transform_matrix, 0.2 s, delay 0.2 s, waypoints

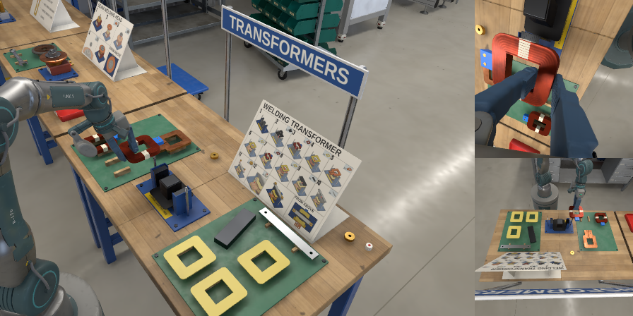R 406 290 155, 25 1 -97, -97 -5 -25, 29. Base. Camera 124 -666 929, 48 61 -63, 81 -59 4
matrix: 0.049 -0.968 0.247 0.406 -0.999 -0.047 0.013 0.290 -0.001 -0.247 -0.969 0.155; gripper: 0.029
base: 0.000 0.000 0.000

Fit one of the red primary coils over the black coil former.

matrix: 0.045 -0.965 0.259 0.439 -0.999 -0.043 0.014 0.200 -0.003 -0.260 -0.966 0.150; gripper: 0.000
base: 0.000 -0.001 0.000
